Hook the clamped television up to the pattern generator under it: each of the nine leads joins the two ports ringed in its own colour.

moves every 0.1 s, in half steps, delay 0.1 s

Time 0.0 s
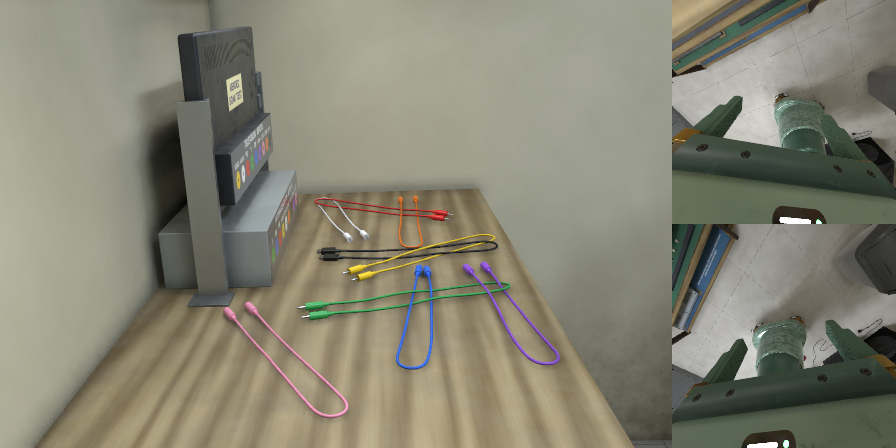C518 R688579487500600500564500577110e756506506 L626567416499600500564501577110e685539382

hold
B501500501
B502498505
L500500500 B504496510
R500500500 B506494515
B508493520
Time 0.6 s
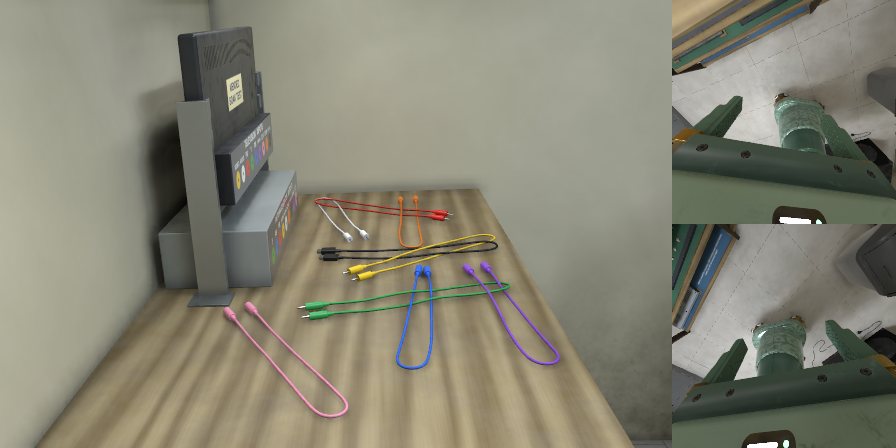C518 R686579487500600500563500578110e755506507 L626567415499600500562501578110e685539382

B510492526
B513490531
B515488535
B516486539
B518485543
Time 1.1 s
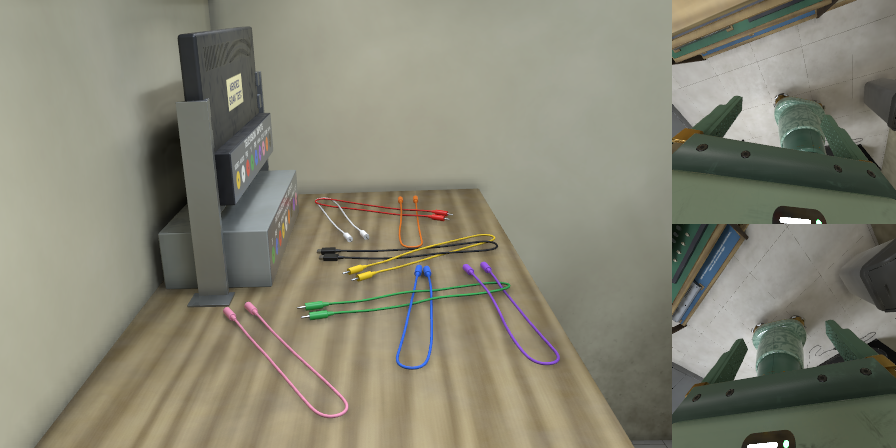C518 R673579487500600500553500585110e738506515 L621567409499600499552501585110e684539383

B520484548
B522482553
B523481556
B525480559
B526479562
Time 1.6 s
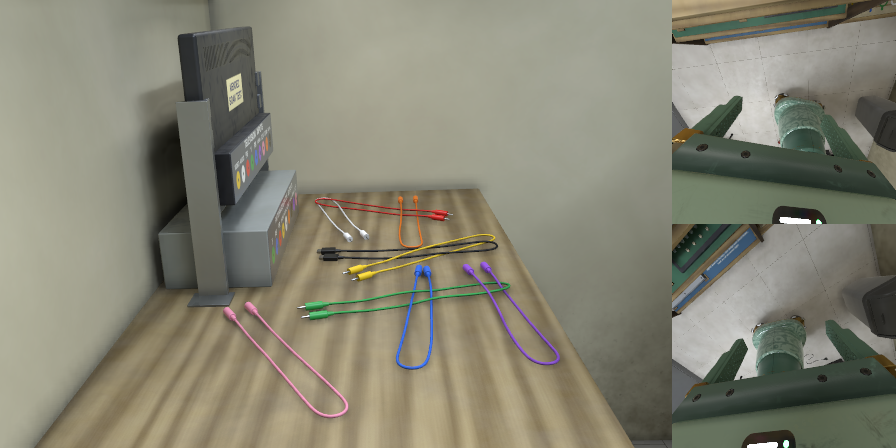C518 R654579485500600500538501593110e716506523 L617567398499600499537501593110e683539384

B527478565
B529478568
B530477570
B531476573
B531476574
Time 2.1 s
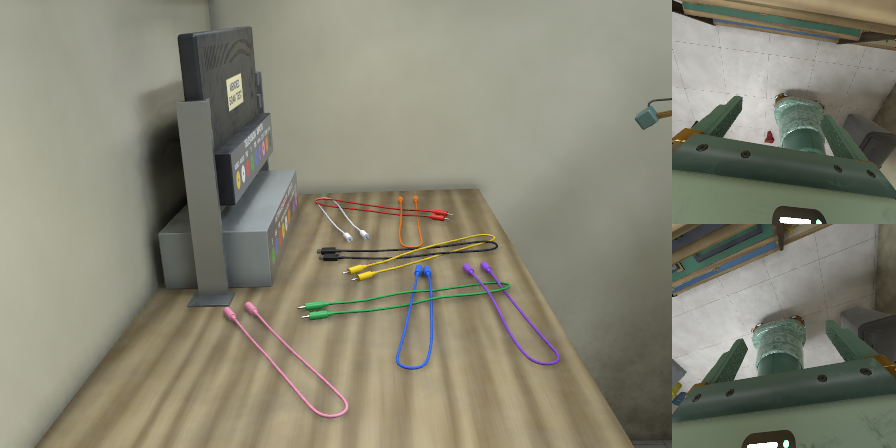C518 R629579476500600500514500599110e681506528 L614567383500600499513501599110e682539385

B531475575
B532475576
B533475577
B533475578
B533474577
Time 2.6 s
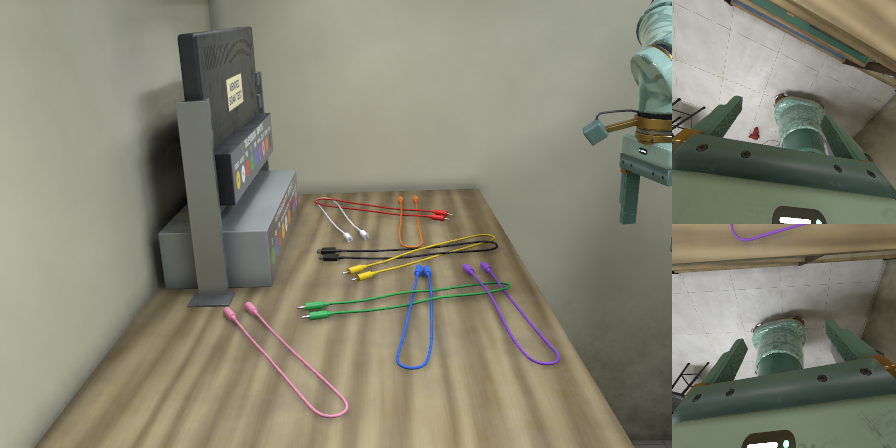C518 R604579458500600499486501599110e639506523 L615567365500600499485501599110e680539386

R502498500 B533474577
B532475576
B532476576
B531476574
B530476572
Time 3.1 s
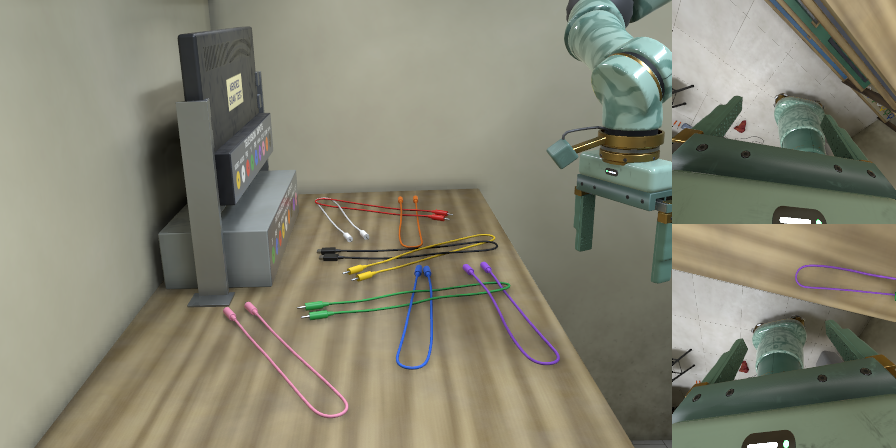C518 R584579435500600499459501591110e601506506 L621567348500600499459501591110e677539386

B530477570
B529478567
B527478565
B526479563
B525480559
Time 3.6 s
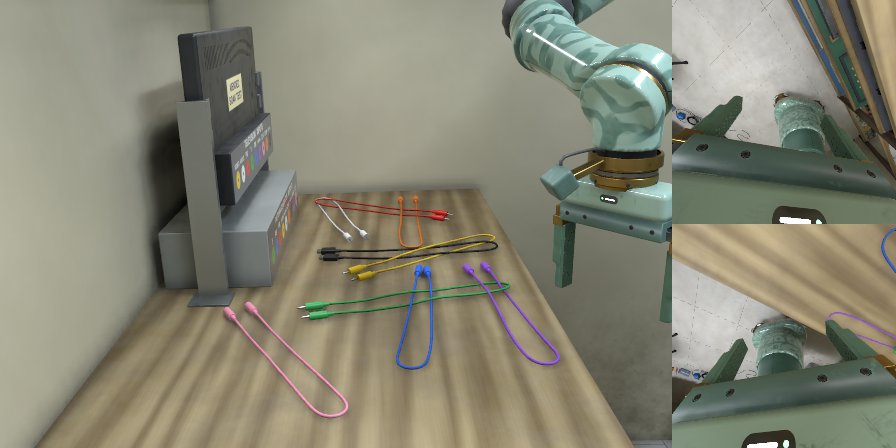C518 R573579410500600500438500578110e571506483 L630567335500600499437501578110e675539386

B523482555
B521483551
B519484547
B518485543
B516487538
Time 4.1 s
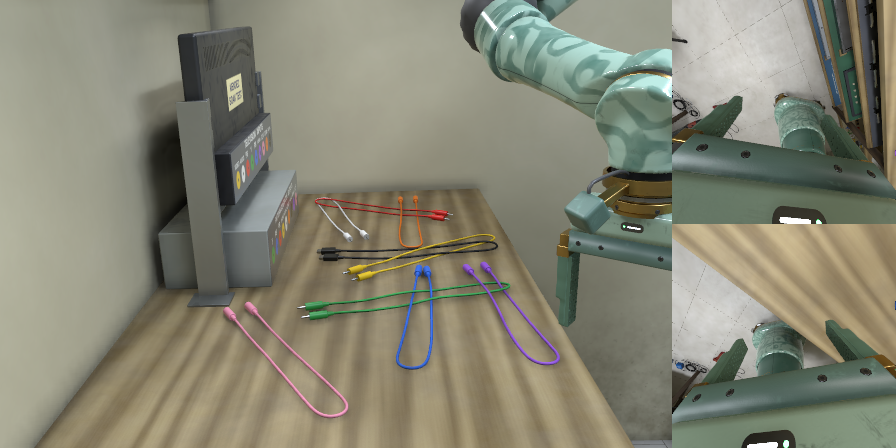C518 R569579389500600500424500565110e553506460 L639567327500600499424501565110e674539385

B514488534
B512490529
B510491524
B508493519
B506495515
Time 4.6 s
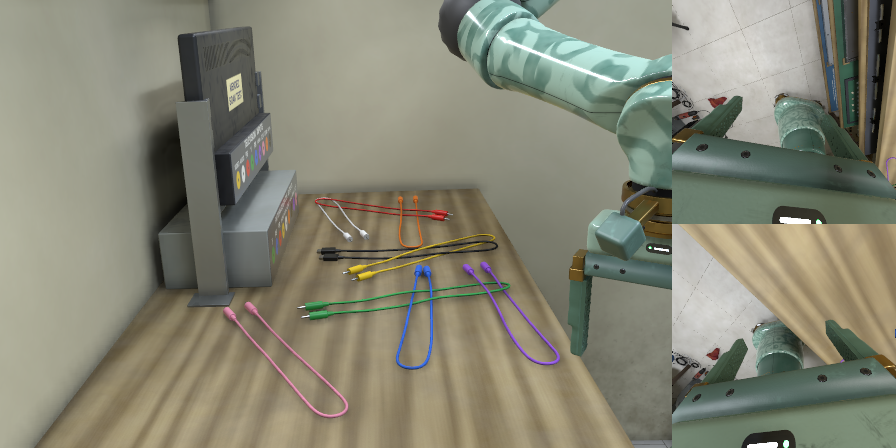C518 R569579377500600500418500557110e544506444 L645567323500600499417501556110e673539384

B504497509
B501499504
hold
hold
hold
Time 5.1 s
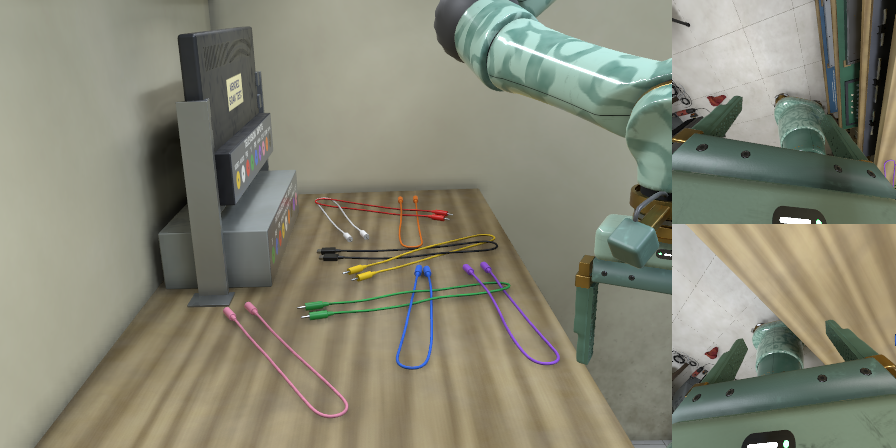C518 R569579375500600500416500555110e542506440 L647567322501600499416501554110e673539384

hold
hold
R502498500
R506498499498500498500
R513496496497500494500e503512506
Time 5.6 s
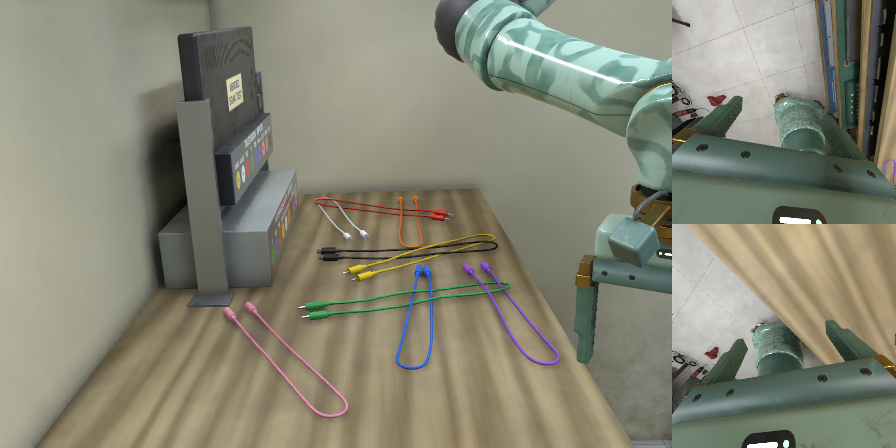C518 R569578374501600499416501555110e542506440 L647567322501600499416501554110e673539384

R519496495494500491500e506520511
R523494492494500489500e508526513
R525490490492500487500e509530517
R524488488489500486500e512536522
R520484489487502484500e513538528
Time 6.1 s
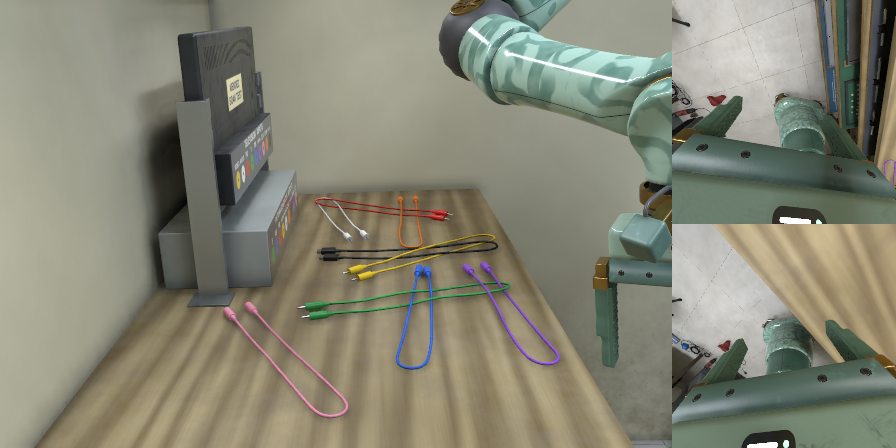C518 R575577372510599494417512554110e544511443 L647567322501600499416501554110e673539384

R514482489485506482500e515542532
R507482493483508483500e516546538
R493482495483510485500e519548543
R478484502484514487500e524550549
R463486510484518487500e527548554
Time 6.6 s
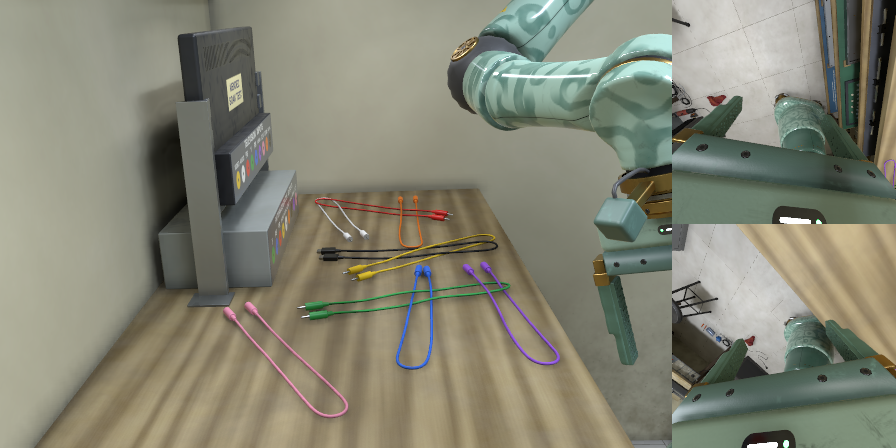C518 R575572370524595479424532557110e548522452 L647567322501600499416501554110e673539384

R447490521484520490500e528546560
R429496534485524494500e529544566
R415502549487528496500e532540572
R402508567492530499500e535536575
R391512587495532505500e535530577
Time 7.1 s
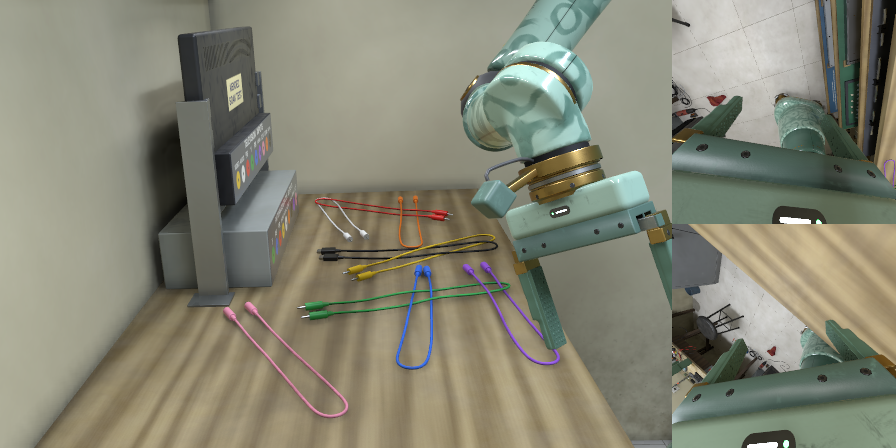C518 R558571379525589462440545566110e555534468 L646567322500600499416501554110e673539384

R386516606499532508500e536524581
R385516625502534512500e538518583
R388516642507534515500e538512583
R390512658511534516500e538504583
R400506667515532518500e537498577
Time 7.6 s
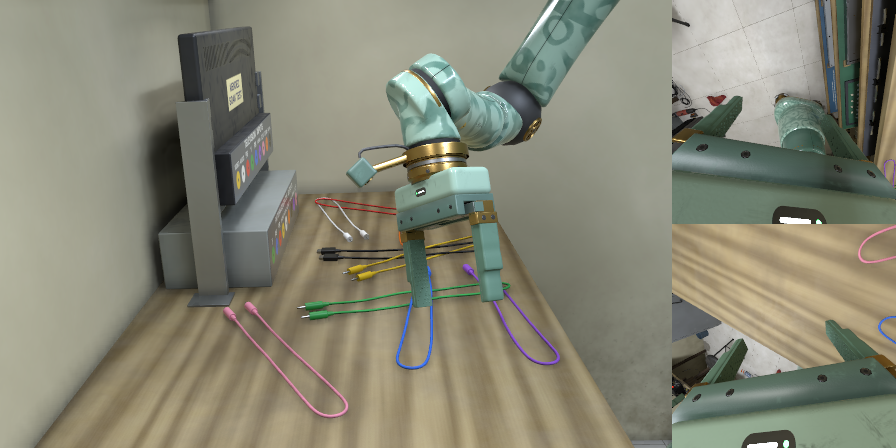C518 R528575410504591459458539582110e564540490 L647567322500600499416501554110e673539384

R411498673517530519500e537494575
R423492673519528519500e534490571
R433482669521526519500e531484566
R446476661521524519500e528482560
R456470649521520517500e525482555
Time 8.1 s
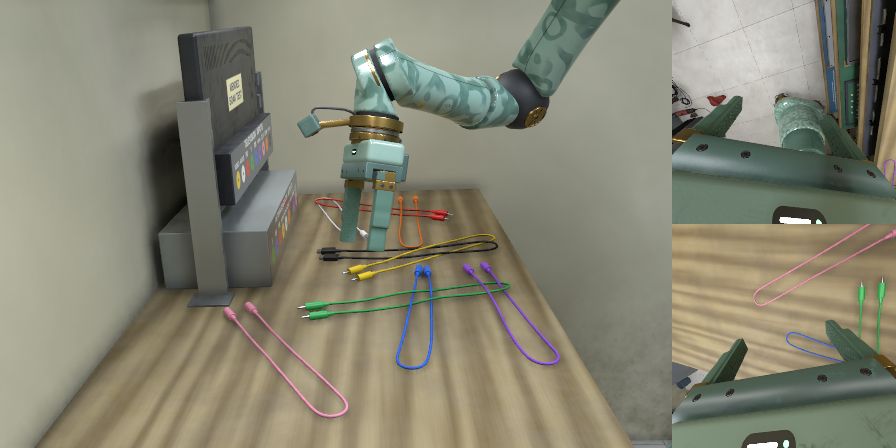C518 R506573455480595475476520595110e573537509 L646566322501600499416501554110e673538384

R467468631521518515500e522482547
R475466616518516513500e519482539
R482468596516512512500e517484532
R488472573514508510500
R490480552509506507500
